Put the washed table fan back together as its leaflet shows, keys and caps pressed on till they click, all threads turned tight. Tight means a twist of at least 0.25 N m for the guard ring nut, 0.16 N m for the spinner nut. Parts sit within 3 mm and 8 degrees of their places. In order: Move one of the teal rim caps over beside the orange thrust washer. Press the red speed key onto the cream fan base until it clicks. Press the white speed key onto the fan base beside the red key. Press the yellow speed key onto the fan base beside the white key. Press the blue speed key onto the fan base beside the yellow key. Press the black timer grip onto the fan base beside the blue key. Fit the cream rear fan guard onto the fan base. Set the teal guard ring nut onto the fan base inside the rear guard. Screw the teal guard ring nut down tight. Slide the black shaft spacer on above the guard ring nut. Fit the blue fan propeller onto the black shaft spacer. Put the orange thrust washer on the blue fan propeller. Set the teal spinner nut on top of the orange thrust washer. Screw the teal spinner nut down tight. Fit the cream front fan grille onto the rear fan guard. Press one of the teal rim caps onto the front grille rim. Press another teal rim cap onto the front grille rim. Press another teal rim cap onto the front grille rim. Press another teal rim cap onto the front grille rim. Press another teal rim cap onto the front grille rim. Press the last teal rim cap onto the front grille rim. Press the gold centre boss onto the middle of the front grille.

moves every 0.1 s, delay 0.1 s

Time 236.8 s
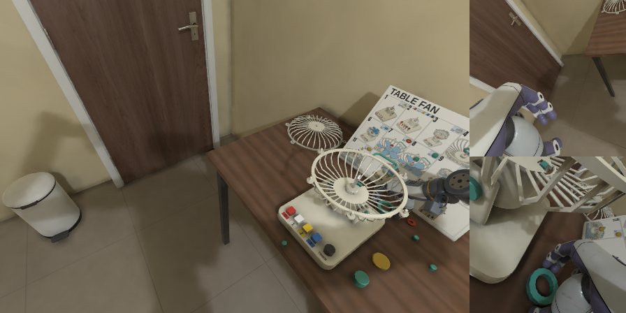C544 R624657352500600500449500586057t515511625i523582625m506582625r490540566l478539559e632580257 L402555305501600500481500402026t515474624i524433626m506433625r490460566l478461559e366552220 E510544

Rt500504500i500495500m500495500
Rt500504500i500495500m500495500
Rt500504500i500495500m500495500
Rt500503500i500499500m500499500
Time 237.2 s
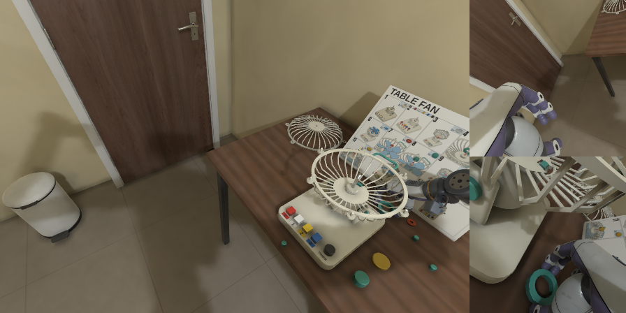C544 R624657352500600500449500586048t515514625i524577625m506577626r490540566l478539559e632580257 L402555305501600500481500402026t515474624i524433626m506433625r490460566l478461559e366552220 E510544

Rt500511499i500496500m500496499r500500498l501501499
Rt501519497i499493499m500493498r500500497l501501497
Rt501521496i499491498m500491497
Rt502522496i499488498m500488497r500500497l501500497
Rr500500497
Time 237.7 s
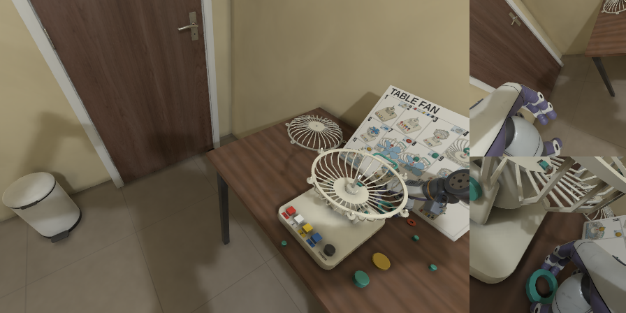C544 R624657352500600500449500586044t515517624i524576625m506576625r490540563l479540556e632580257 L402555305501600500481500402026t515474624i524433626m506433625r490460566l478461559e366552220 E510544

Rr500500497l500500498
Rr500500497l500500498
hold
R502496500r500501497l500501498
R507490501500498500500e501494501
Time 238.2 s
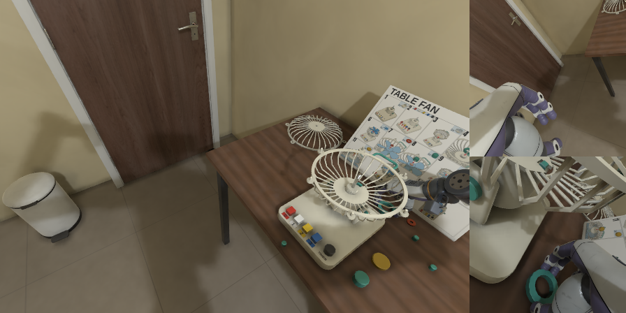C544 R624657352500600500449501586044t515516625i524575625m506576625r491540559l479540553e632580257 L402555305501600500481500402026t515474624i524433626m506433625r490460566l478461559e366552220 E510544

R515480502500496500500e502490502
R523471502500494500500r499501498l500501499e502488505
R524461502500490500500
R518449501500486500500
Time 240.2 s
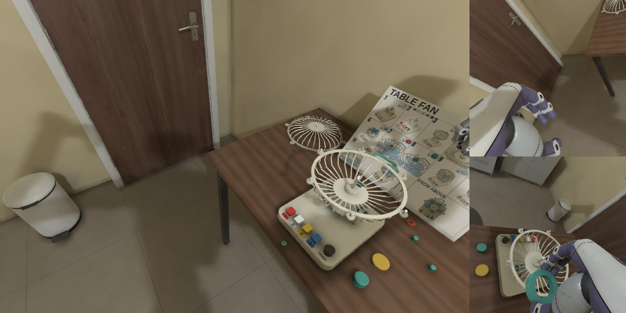C544 R620576327501600501400501509044t515516625i524575625m506576625r490543556l478541551e638552252 L402556305501600500481500402026t515474624i524433626m506433625r490460566l478461559e366552220 E510544

R461501459499480501500
R453501476499476501500e500500498
R451501501499475501500
R455501527499477501500
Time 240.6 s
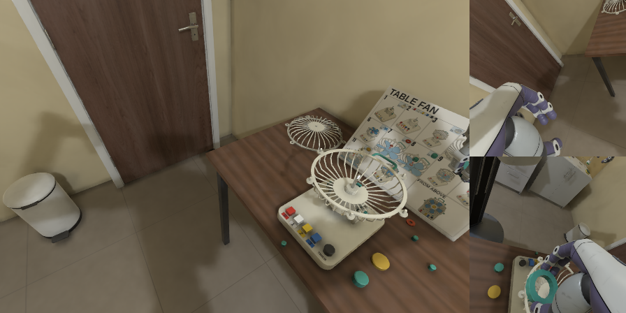C544 R607575316500600501401501484044t515516625i524575625m506576625r490543556l478541551e640553247 L402555305501600500481500402026t515474624i524433626m506433625r490460566l478461559e366552220 E510544

R463502545499481501500t503522496
R469504554500483500500
R472508554500483500500
R474515552500482500500e454492556
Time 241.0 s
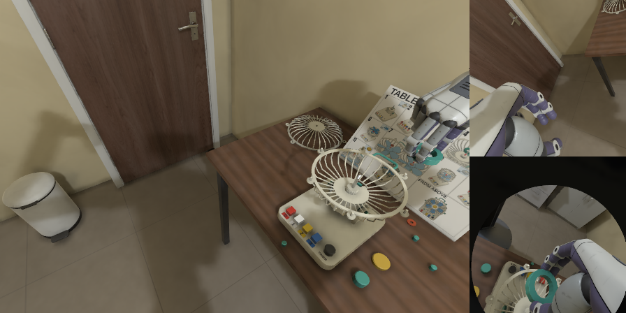C544 R592576334500600500409500458044t516516625i524575625m506575625r490543556l478541551e627551273 L402555305501600500481500402026t515474624i524433626m506433625r490460566l478461559e366552220 E510544

R477526545500482500500e455493548
R483538537501483500500e460501539
R489550524501484500500e471515525
R496558512501485500500e482522515
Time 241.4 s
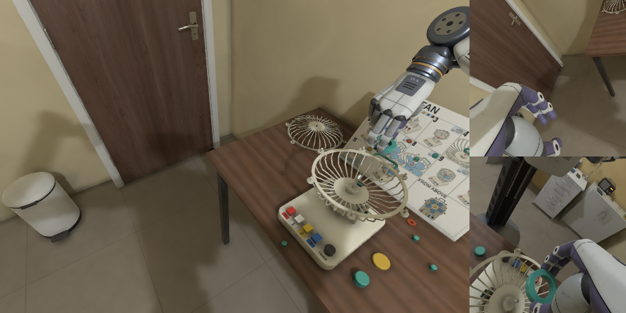C544 R585589349499600500421499438044t516516625i524575625m506575625r490543556l478541551e612552289 L402555305501600500481500402026t515474624i524433626m506433625r490460566l478461559e366552220 E510544

R499557503501487500500
R501552500501490499500
R500544499500494499500
R500540500500497500500
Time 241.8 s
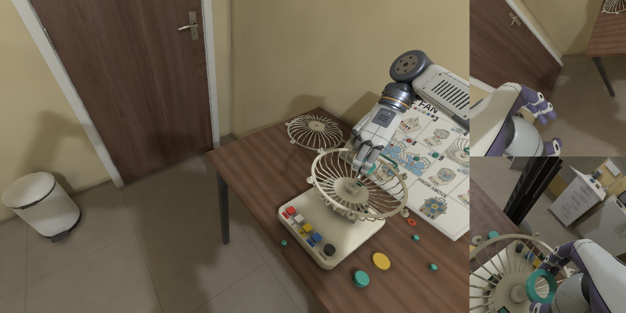C544 R585607350499600500430500428044t516516625i524575625m506575625r490543556l478541551e609558291 L402555305501600500481500402026t515474624i524433626m506433625r490460566l478461559e366552220 E510544

R500536500
R500533500
R500526500t500522495
R500514500
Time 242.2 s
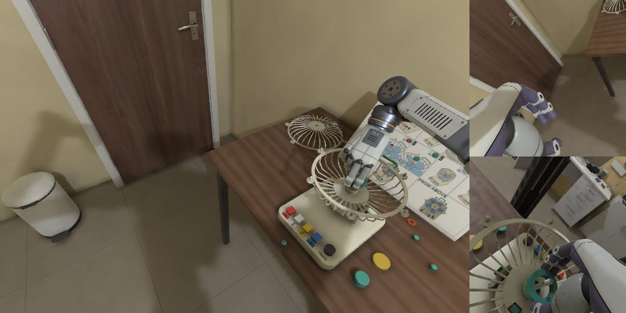C544 R585622350499600500431499427044t516516625i524575625m506575625r490543556l478541551e607567292 L402555305501600500481500402026t515474624i524433626m506433625r490460566l478461559e366552220 E510544

hold
hold
R500503498e502496500
R501506497e503499498
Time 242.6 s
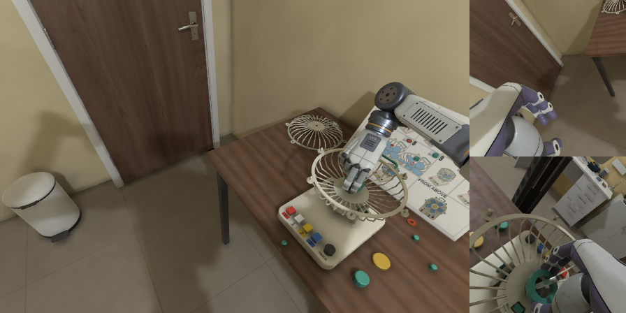C544 R585623350499600500431499427044t515516624i524575625m506575625r490543556l478541551e607567292 L402555305501600500481500402026t515474624i524433626m506433625r490460566l478461559e366552220 E510544

R501508497
R500507499
R500505500
hold
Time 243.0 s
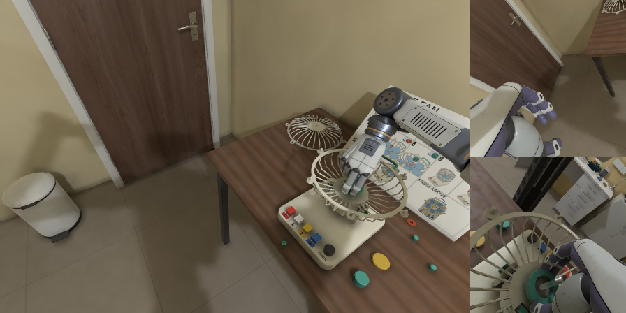C544 R585626349499600500431499427044t515516624i524575625m506575626r490543556l478541551e607568291 L402555305501600500481500402026t515474624i524433626m506433625r490460566l478461559e366552220 E510544

hold
R500501500500521499500
R500501500500542499500
R501501500500557500500e545505460
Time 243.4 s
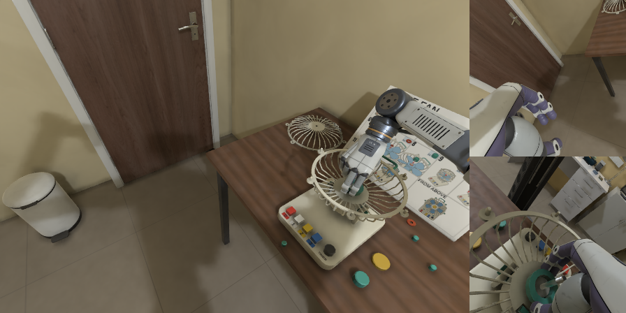C544 R585626349500600500416500445044t515516624i524575625m506575626r490543556l478541551e613569287 L402555305501600500481500402026t515474624i524433626m506433625r490460566l478461559e366552220 E510544

R501501501501558501500
R501501501501559501500t503521496i498489498
R501501501501559500500e537497453
R501501501500557500500
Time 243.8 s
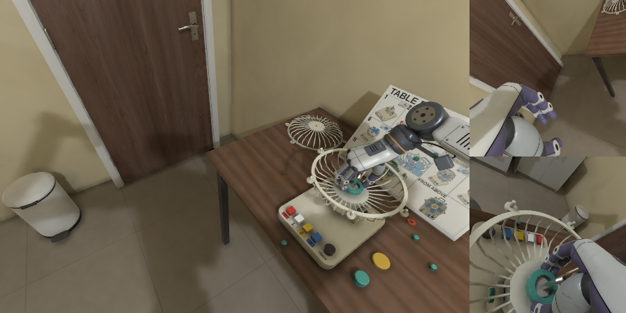C544 R585626349501600500401501517044t516516624i524575625m506576625r490543556l478541551e628569270 L402555305501600500481500402026t515474624i524433626m506433625r490460566l478461559e366552221 E510544

R501501500500555501500
R502501500501550501500e519487469
R501501500501546500500
R501501500501542500500
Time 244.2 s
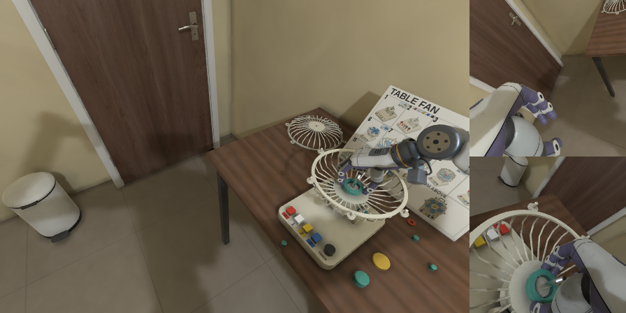C544 R585626349501600500432500573044t516516624i524575625m506575625r490543556l478541551e635565259 L402555305501600500481500402026t515474624i524433626m506433625r490460566l478461559e366552220 E510544

R501501500500542500500
R501502500500542500500
R501502500500543500500
R501501500500546500500
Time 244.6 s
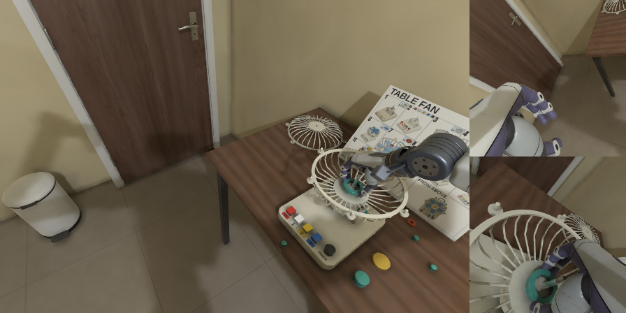C544 R585626349500600500479500598044t516516624i524575625m506575625r490543556l478541551e636563257 L402555305501600500481500402026t515474624i524433626m506433625r490460566l478461559e366552220 E510544

R501501500500549500500t500521496
R501502500500553500500
R501501500500556499500
R501501500500558499500
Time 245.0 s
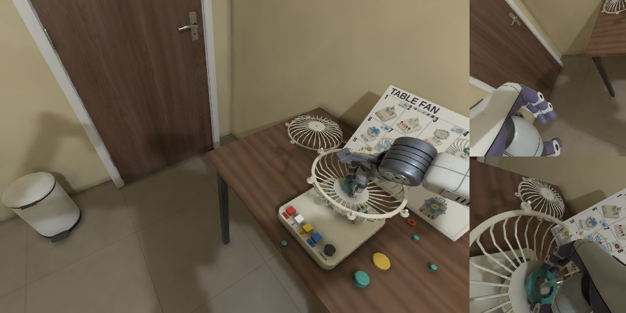C544 R585626349500600500543500590044t516516624i524575625m506575625r490543556l478541551e631567265 L402555305501600500481500402026t515474624i524433626m506433625r490460566l478461559e366552220 E510544

R501501500500557499500t500518497i499490499m500491498e470511540
R501501499500542499500t500508499i499496499m500496499
R501501499499521499500t500499500i500501500m500501500
R501501499499506500500t501498500i500503500m500503500
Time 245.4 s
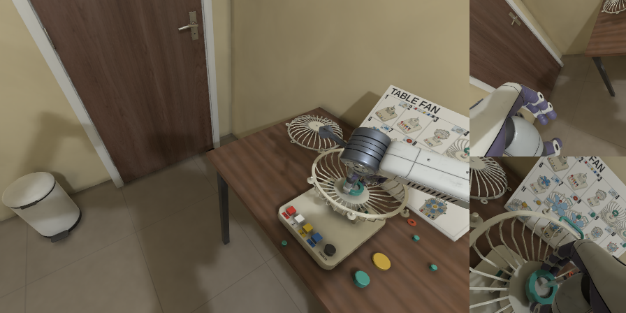C544 R586626349501600500584499555045t516515624i524575625m506575626r490543556l478541551e624570275 L402555305501600500481500402026t515474624i524433626m506433625r490460566l478461559e366552220 E510544

Rt501496500i500505500m500505500
Rt500492500i500510500m500510500r500498504l500499503
Rt499493500i500508500m500507500
Rt499497500i500504500r500498507l501498506
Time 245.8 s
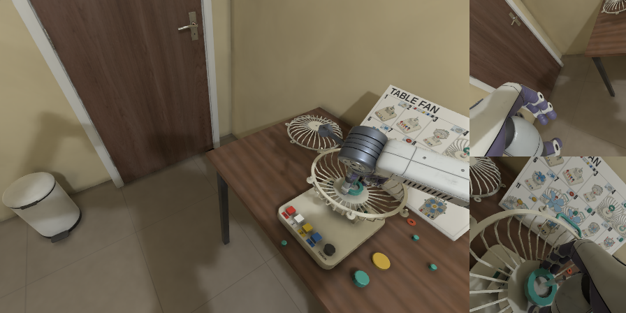C544 R585626349500600500585500553060t516509624i524583626m506583626r490542558l478541552e623570277 L402555305501600500481500402026t515474624i524433626m506433625r490460566l478461559e366552220 E510544

R500500500500498500500l501499504
R500500500500481500500r500500504
R500500500500460500500r500500502l500500502
R500499500500443500500r500500502e530487461
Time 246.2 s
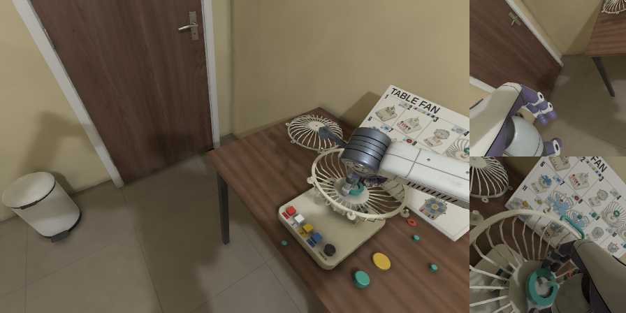C544 R586626349501600499577500564063t516508624i524585626m506585626r490541564l479539557e624570275 L402555305501600500481500402026t515474624i524433626m506433625r490460566l478461559e366552220 E510544

R500498499500439501500l500500502
R500497500500441501500r500500501
R499498500501445501500e517487471
R499499500501449501500
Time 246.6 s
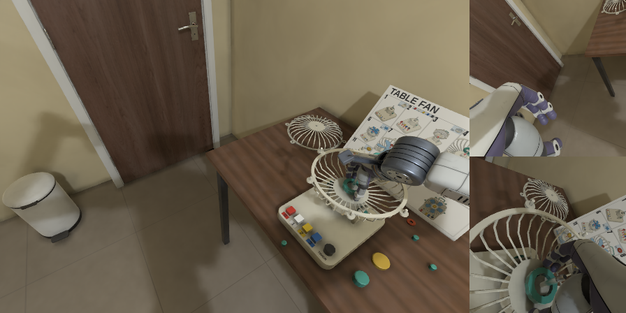C544 R585626349501600499504501600063t516508624i524585626m506585626r490541565l478539559e635565260 L402555305501600500481500402026t515474624i524433626m506433625r490460566l478461559e366552220 E510544

R500499500501453501500
R501499501500457501500
R501499501501459501500
R500499501501459501500
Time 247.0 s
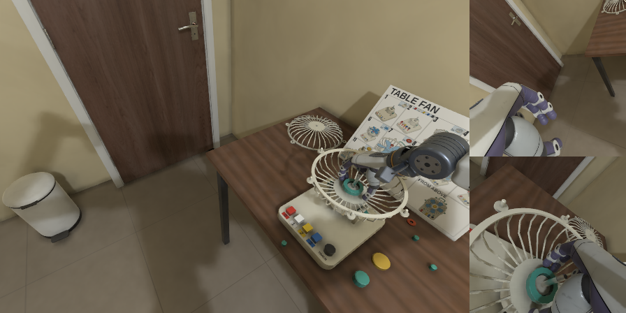C544 R585626349501600500449501586063t516508624i524585626m506585626r490541565l478539559e636563257 L402555305501600500481500402026t515474624i524433626m506433625r490460566l478461559e366552220 E510544

R500500501501457501500e493505513
R499499501500454501500
R499499501500448500500
R499500500500443500500e475509538
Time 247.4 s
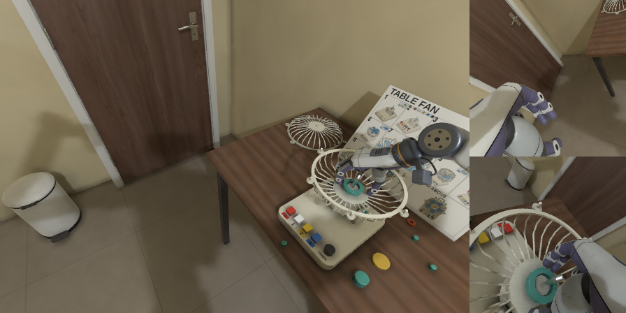C544 R585626349500600500414500551063t516508624i524585626m506585626r490541565l478539559e634565261 L402555305501600500481500402026t515474624i524433626m506433625r490460566l478461559e366552220 E510544

R500502500500439500500
R500502500500437500500
R499502500499437500500e453501551
R499500500499444499500t499505500i500495500m500495500
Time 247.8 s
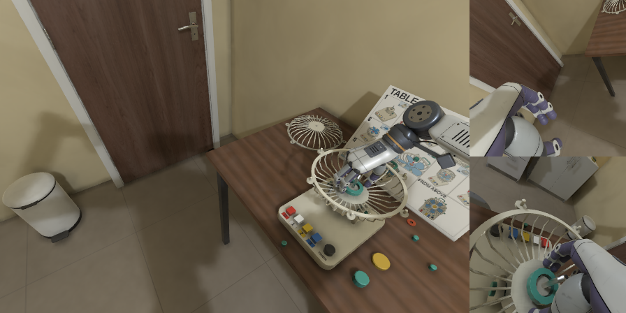C544 R585626349499600501406499466063t516508624i524585626m506585626r490541566l478539559e618568281 L402555305501600500481500402026t515474624i524433626m506433625r490460566l478461559e366552220 E510544

R499499500499464499500
R500499500t500505500m500495500
Rt500504500i500495500m500494500
Rt500504500i500495500m500494500
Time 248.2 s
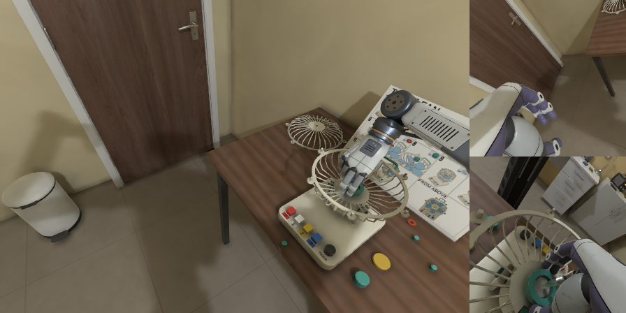C544 R585626349499600500421499439053t515513624i524580626m506580626r490541566l478539559e611567288 L402555305501600500481500402026t515474624i524433626m506433625r490460566l478461559e366552220 E510544

Rt500504500i500495500m500494500
Rt500499500i500494500m500499500
Rt501505500i499497500m500497499
Rt501513498i499495499m500493498r500500498l501500498
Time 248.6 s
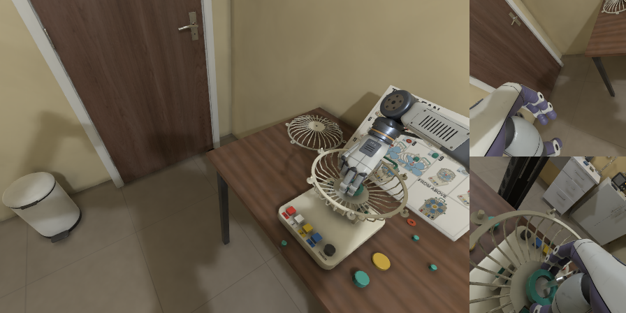C544 R585626349499600500421499439048t515513625i524576626m506577626r490541566l478539559e611567289 L402555305501600500481500402026t515474624i524433626m506433625r490460566l478461559e366552220 E510544

Rt501521496i499492498m500490497r500500497
Rt501521496i499490498m500490497l501500497
Rt502521496i499488498m500487497r500500497
Rr500500497l500500498
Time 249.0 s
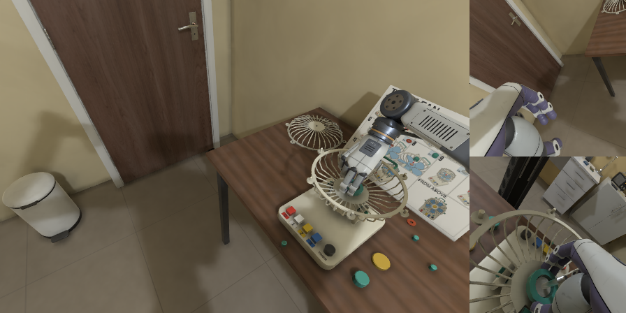C544 R585626349499600500421500439045t515516624i524576625m507576625r490541562l479539556e611567289 L402555305501600500481500402026t515474624i524433626m506433625r490460566l478461559e366552220 E510544

Rl500500498
Rm499488497r500500497l500501498
hold
R501501500500516500500r500501497l500501498
R501501500500538500500e531500472
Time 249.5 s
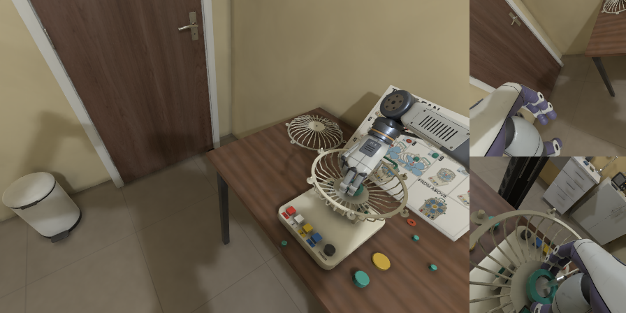C544 R585626349499600500421500439044t515516624i524575625m506576626r490540559l479540554e611567289 L402555305501600500481500402026t515474624i524433626m506433625r490460566l478461559e366552220 E510544

R501501500500556500500
R501501500501562500500t501521496r499501499l500501498
R501501500501562500500
R501501500501561500500e534490454
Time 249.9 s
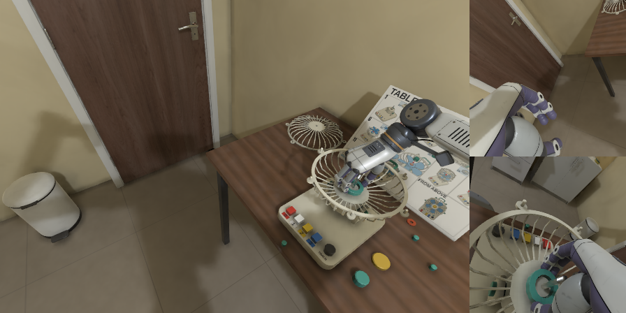C544 R585626349500600500400500503044t515516624i524575625m506576626r490542557l478541551e627567272 L402555305501600500481500402026t515474624i524433626m506433625r490460566l478461559e366552220 E510544

R501501500500557501500r500501499
R502501500501550501500e518479473
R502501500501544500500
R502501500500541499500
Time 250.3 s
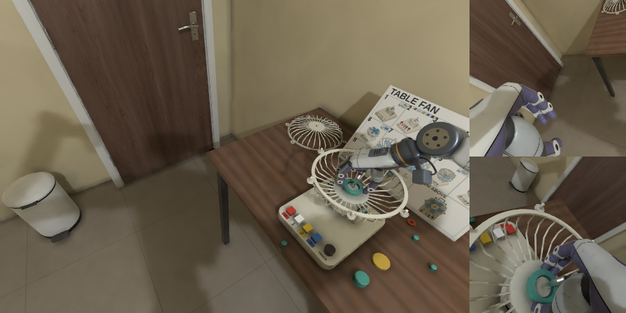C544 R585626349500600500425500567044t515516624i524575625m506576626r490543556l478542551e635561260 L402555305501600500481500402026t515474624i524433626m506433625r490460566l478461559e366552220 E510544

R501501500500539500500e505494490
R501501499500538500500e503505493
R501501499500539500500e501514496
R501501500500543500500
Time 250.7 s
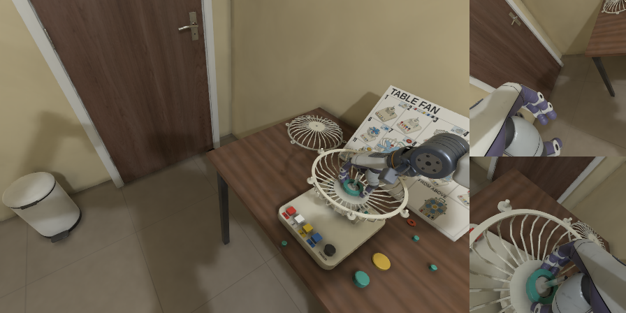C544 R585626349500600500466500594044t515516624i524576625m506576626r490543556l478542551e636561257 L402555305501600500481500402026t515474624i524433626m506433625r490460566l478461559e366552220 E510544

R501501500500547499500
R501501500500552499500
R501501500500557499500
R501501500500561500500e474509540
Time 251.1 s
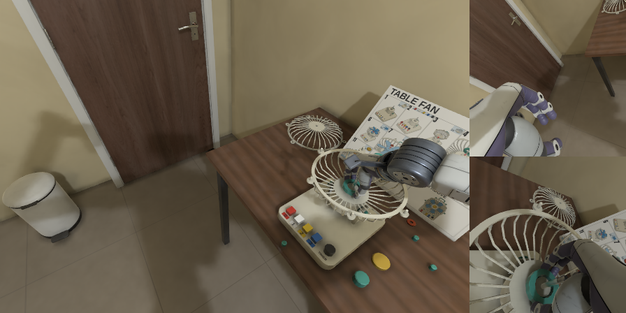C544 R585626349500600500518500598044t515516624i524576625m506576626r490543556l478542551e634565261 L402555305501600500481500402026t515474624i524433626m506433625r490460566l478461559e366552220 E510544

R501501500500563500500t501520496i498489498m500489497
R501500500500549499500t500510499i499495499m500495499
R500501499500527499500t500501500i500501500m500501500
Rt500498500i500503500m500503500
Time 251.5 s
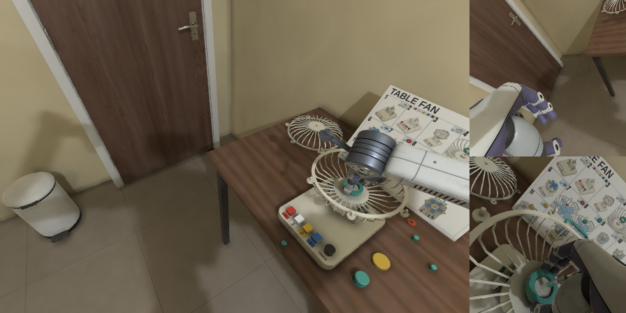C544 R585626349500600500580500560045t515516624i524575625m506575626r490543556l478542551e624569275 L402555305501600500481500402026t515474624i524433626m506433625r490460566l478461559e366552220 E510544

Rt501496500i500505500m500504500
R501500500499500500500t500492500i500510500m500510500r500499502l500499502
Rt500493500i500508500m500508500r500499504l500499503
Rt500497500i500504500r500497505l501498506
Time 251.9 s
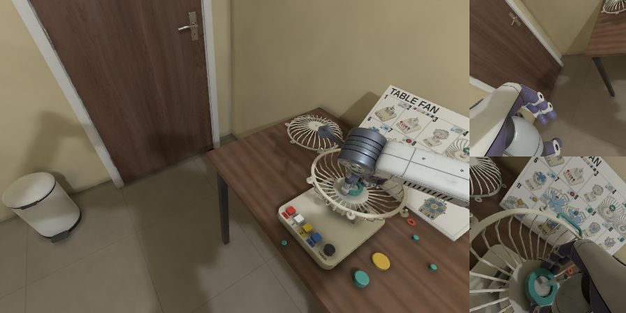C544 R585627349500600500585500553059t515509624i524583626m506583626r490542557l478541552e622569277 L402555305501600500481500402026t515474624i524433626m506433625r490460566l478461559e366552220 E510544

Rr500499506l500499504
R500500500500486500500l500500502
R500500500500464500500m500499500r500501503l500500502
R501500499500446500500r500500502e530487462
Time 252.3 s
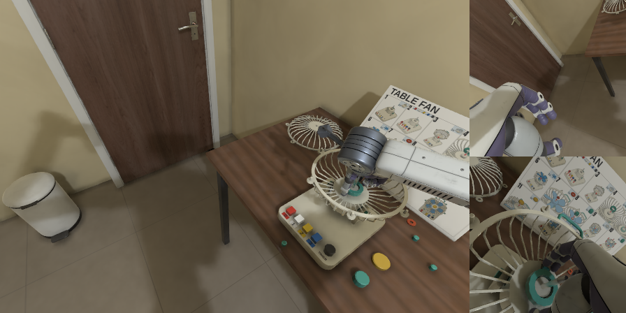C544 R585627349501600499579500561063t515508624i524585626m506586626r490540563l478540556e625568273 L402555305501600500481500402026t515474624i524433626m506433625r490460566l478461559e366552220 E510544

R501498499500438500500r500500502
R500497499500440501500l501500502
R499498500501445501500e517487471
R500499500501449501500
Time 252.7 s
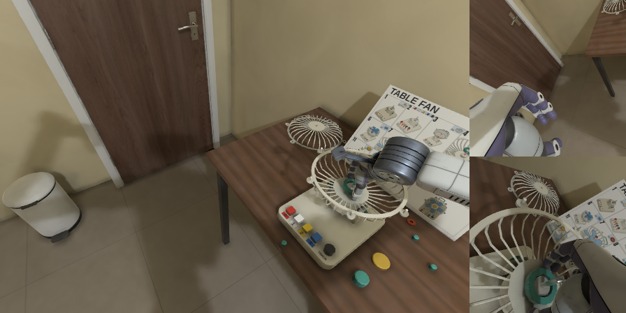C544 R585626349501600499524501597063t515508624i524585626m506585626r490541565l478540558e633565263 L402555305501600500481500402026t515474624i524433626m506433625r490460566l478461559e366552221 E510544

R500500500500454501500l500499501
R501500500500457501500
R501499501500460501500
R501499501501459501500
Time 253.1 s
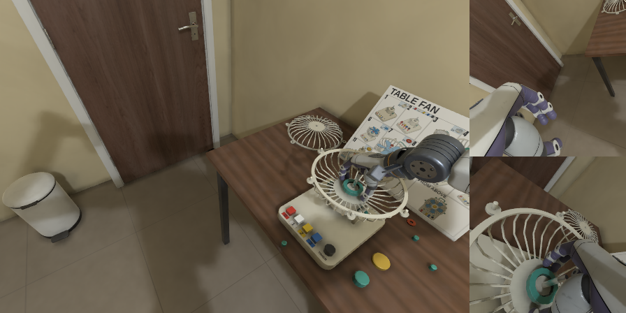C544 R585626349501600499464501593063t515508624i524585626m506585626r490541566l479539560e636561257 L402555305501600500481500402026t515474624i524433626m506433625r490460566l478461559e366552220 E510544

R500499501501459501500e494504512
R499500500500457501500
R499500500500452500500
R499500500500445500500
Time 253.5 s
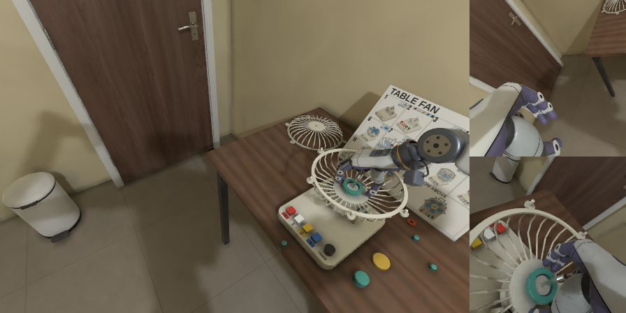C544 R586626349501600500422500563063t515508624i524585626m506585626r490541566l478539560e634563261 L402555305501600500481500402026t515474624i524433626m506433625r490460566l478461559e366552220 E510544

R500501501500440500500e470508542
R500502501500438500500
R499502500500437500500
R499501500499438500500t500504500i500497500m500496500
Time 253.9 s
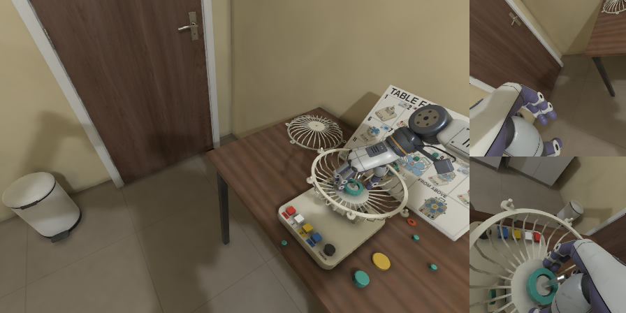C544 R585626349500600501401500484062t515508624i524585626m506585626r490541566l478539560e620567280 L402555305501600500481500402026t515474624i524433626m506433625r490460566l478461559e366552220 E510544

R499500500499456499500t500505500i500495500m500495500e463496535
R500499500499477499500t500505500m500495500
Rt500504500i500495500m500494500
Rt500504500i500495500m500494500
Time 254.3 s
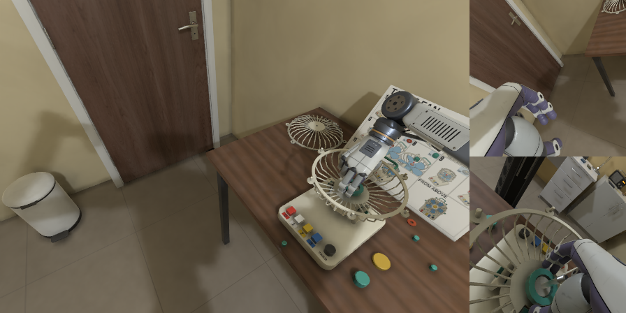C544 R585626349499600500421499439054t515512624i524581626m506581626r490541566l478539560e612566288 L402555305501600500481500402026t515474624i524433626m506433625r490460566l478461559e366552220 E510544

Rt500504500i500495500m500494500
Rt500504500i500495500m500499499
Rt500501500i499499500m500498499
Rt500509499i499496499m500494498r500500499l501501498
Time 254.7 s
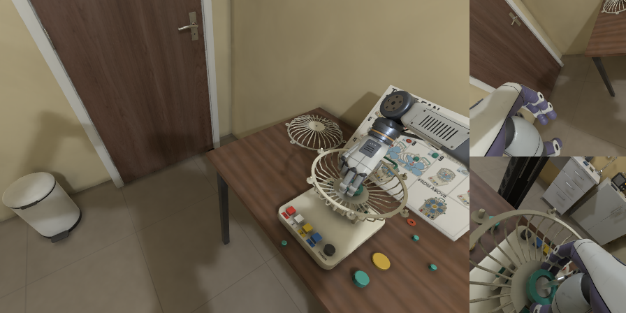C544 R585626349499600500421499439047t515515625i524576626m506577626r490541566l478539560e611566289 L402555305501600500481500402026t515474624i524433626m506433625r490460566l478461559e366552220 E510544

Rt501517497i499492498m500490497r500500497l501500497
Rt501521496i499490498m500489497l501500497
Rm500489497r500500497l501500497
Ri499489498m500488497r500500497
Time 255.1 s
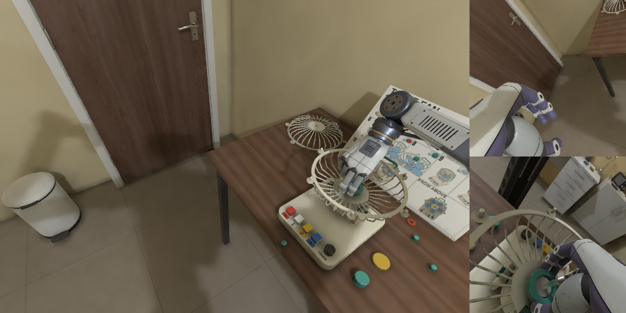C544 R585627349499600500421500439045t515517624i524576625m506576625r490540563l479539557e611566289 L402555305501600500481500402026t515474624i524433626m506433625r490460566l478461559e366552220 E510544

Rl500500498
Rr500500497l500500498
hold
R501500500500508500500r500501497l500501498
R501501500500529500500
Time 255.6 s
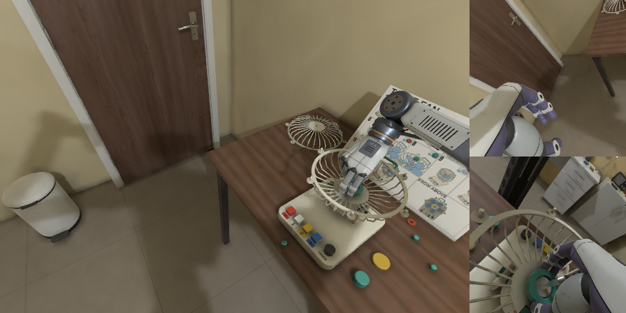C544 R585627349499600500420500440044t515517624i524576625m506576625r490540559l479539554e611566288 L402555305501600500481500402026t515474624i524433626m506433625r490460566l478461559e366552220 E510544

R501501500500549500500
R501501500500561500500t502520496r500501498l500501498e545500454
R501501500501563500500
R501501500501563500500
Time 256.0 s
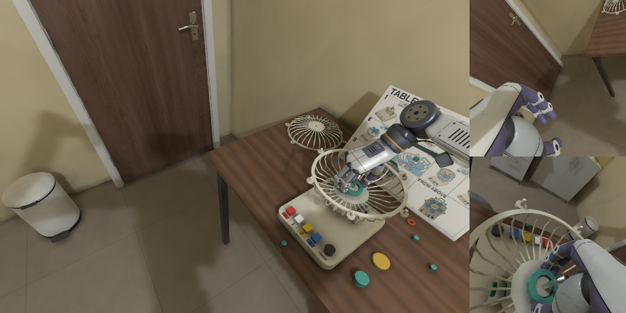C544 R585627349501600500400501505044t515517624i524576625m507576625r490542556l478541551e626567274 L402555305501600500481500402026t515474624i524433626m506433625r490460566l478461559e366552220 E510544

R501501500501559500500r499501499l500501500e530486457
R501501500501552501500
R502501500501546501500
R502501500500542500500e509481485
